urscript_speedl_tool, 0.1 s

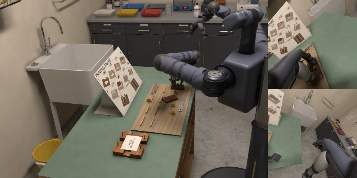R 364 673 1831, 0 100 0, -66 0 76, 96, tips 15 -12 123, 21 106 124, 4 106 125, -13 107 122, -28 104 102. L 212 926 1664, 0 100 0, 98 0 -20, 26, tips 15 -26 125, 23 -67 126, 6 -67 125, -10 -40 66, -21 -39 59. Base. Camera 966, -4 50 87, 100 8 0

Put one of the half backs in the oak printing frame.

speedl(in_tool([0.000, 0.000, 0.000, 0.00, 0.00, 0.00]), a=5) # right
rq_move(0) # right
set_thumb([0.000, 0.000, 0.000]) # right
set_index([0.000, 0.000, 0.000]) # right
set_middle([0.000, 0.000, 0.000]) # right
set_ring([0.000, 0.000, 0.000]) # right
set_little([0.000, 0.000, 0.000]) # right
speedl(in_tool([0.000, 0.000, 0.008, 0.00, 0.00, 0.00]), a=5) # left
rq_move(185) # left
set_thumb([0.000, 0.000, 0.000]) # left
set_index([0.000, 0.000, 0.000]) # left
set_middle([0.000, 0.000, 0.000]) # left
set_ring([0.000, 0.000, 0.000]) # left
set_little([0.000, 0.000, 0.000]) # left
set_base([0.000, 0.000, 0.00])
